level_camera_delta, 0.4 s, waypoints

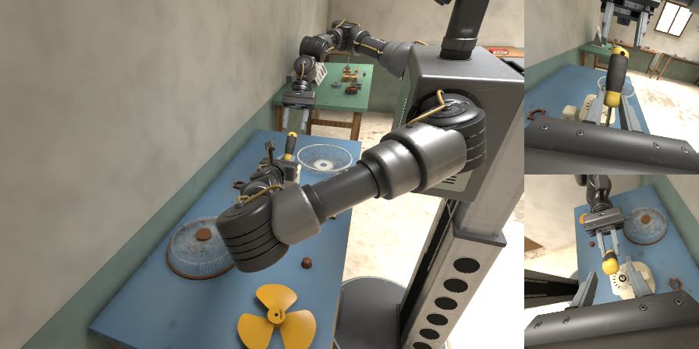R 95 398 904, -23 75 -62, -93 1 36, 52. L 69 482 829, 35 18 92, 93 0 -36, 26. Base. Camera 728, -2 55 84, 100 3 0

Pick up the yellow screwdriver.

R487548460 L500500500500500500489 B500500500
